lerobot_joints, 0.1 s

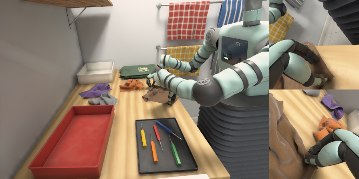R joints 12 38 -6 123 54 -97 61, 458 -286 802, 0 5 -100, 100 -5 0, 0, tips 14 32 106, 18 44 106, 6 44 106. L joints 74 25 -75 88 121 -73 -40, 373 -71 797, -1 0 -100, 63 78 0, 36, tips 12 -15 105, 17 -64 105, 3 -64 105. Torso joints 210. Base. Camera 619 715 1258, -4 -90 -43, -100 6 -5
{"right_j1.pos": 12.5, "right_j2.pos": 38.0, "right_j3.pos": -6.4, "right_j4.pos": 122.7, "right_j5.pos": 54.3, "right_j6.pos": -97.1, "right_j7.pos": 60.7, "right_grip.pos": 0, "right_thumb_x.pos": 13.6, "right_thumb_y.pos": 31.7, "right_thumb_z.pos": 105.6, "right_index_x.pos": 17.9, "right_index_y.pos": 43.6, "right_index_z.pos": 105.9, "right_middle_x.pos": 6.2, "right_middle_y.pos": 43.8, "right_middle_z.pos": 105.8, "left_j1.pos": 74.4, "left_j2.pos": 24.7, "left_j3.pos": -74.8, "left_j4.pos": 88.4, "left_j5.pos": 120.8, "left_j6.pos": -72.9, "left_j7.pos": -40.4, "left_grip.pos": 45, "left_thumb_x.pos": 12.4, "left_thumb_y.pos": -15.3, "left_thumb_z.pos": 104.6, "left_index_x.pos": 17.4, "left_index_y.pos": -63.9, "left_index_z.pos": 105.4, "left_middle_x.pos": 3.2, "left_middle_y.pos": -64.0, "left_middle_z.pos": 104.9, "t1.pos": 210.2, "forward.pos": 0.0, "left.pos": 0.0, "turn_left.pos": 0.0}

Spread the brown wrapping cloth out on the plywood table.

{"right_j1.pos": 12.5, "right_j2.pos": 37.9, "right_j3.pos": -6.4, "right_j4.pos": 122.8, "right_j5.pos": 54.3, "right_j6.pos": -97.1, "right_j7.pos": 60.8, "right_grip.pos": 0, "right_thumb_x.pos": 17.4, "right_thumb_y.pos": 67.3, "right_thumb_z.pos": 86.7, "right_index_x.pos": 15.4, "right_index_y.pos": 20.5, "right_index_z.pos": 93.8, "right_middle_x.pos": 4.0, "right_middle_y.pos": 31.8, "right_middle_z.pos": 98.8, "left_j1.pos": 74.0, "left_j2.pos": 24.6, "left_j3.pos": -74.9, "left_j4.pos": 88.2, "left_j5.pos": 120.2, "left_j6.pos": -72.6, "left_j7.pos": -40.6, "left_grip.pos": 45, "left_thumb_x.pos": 12.6, "left_thumb_y.pos": -15.4, "left_thumb_z.pos": 104.6, "left_index_x.pos": 17.4, "left_index_y.pos": -64.0, "left_index_z.pos": 105.4, "left_middle_x.pos": 3.2, "left_middle_y.pos": -64.1, "left_middle_z.pos": 104.8, "t1.pos": 210.2, "forward.pos": 0.1, "left.pos": 0.0, "turn_left.pos": 0.0}
